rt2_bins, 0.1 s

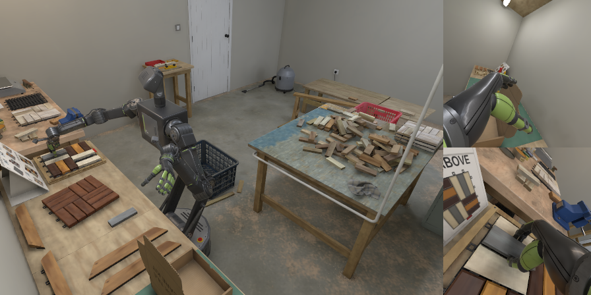R 512 -628 62, 1 0 -100, 0 -100 0, 42, tips 15 18 124, 24 75 126, 6 75 125, -10 43 56, -22 42 51. L 391 499 414, 92 20 -34, 8 -94 -34, 96, tips 15 12 123, 21 -106 124, 4 -106 125, -13 -107 122, -28 -104 102. Base. Camera 770 1291 1126, -58 -61 -54, -73 68 1

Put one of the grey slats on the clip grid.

0 128 128 128 128 128 128 180 128 121 129 128 132 129 128 132 129 128 128 128 128 128 128 128 128 128 128 128 128 0 128 128 128 128 128 128 128 128 128 128 128 128 128 128 128 128 128 128
